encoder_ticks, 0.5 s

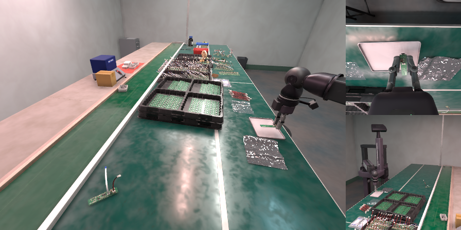R joints -40 85 63 0 -90 127, 528 407 44, 0 1 -100, -100 -6 0, 14. Torso joints 459. Camera -89 738 420, 84 13 -52, 17 -99 2
1590,85,63,2053,1025,3488,14,459

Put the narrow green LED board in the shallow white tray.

1593,85,63,2053,1025,3502,0,457
